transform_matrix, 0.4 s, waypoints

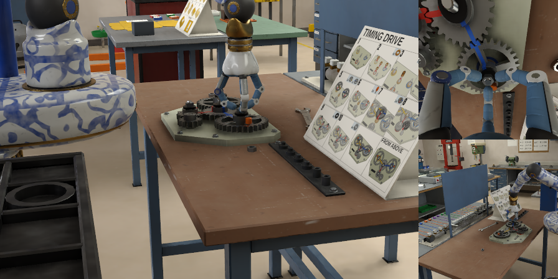R 492 57 64, 0 0 -100, 80 -60 0, 27, tips 0 -21 133, 18 11 132, -19 11 133. Base. Camera 71 -1472 452, 21 94 -28, 97 -22 -3
matrix: 0.602 0.799 0.003 0.492 0.799 -0.602 0.005 0.057 0.006 0.000 -1.000 0.064; gripper: 0.027; thumb: 0.000 -0.021 0.133; index: 0.018 0.011 0.132; middle: -0.019 0.011 0.133
base: 0.000 0.000 0.000

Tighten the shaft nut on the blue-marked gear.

matrix: -0.272 0.962 0.001 0.492 0.962 0.272 0.000 0.056 0.000 0.001 -1.000 0.064; gripper: 0.028; thumb: 0.000 -0.021 0.132; index: 0.019 0.011 0.132
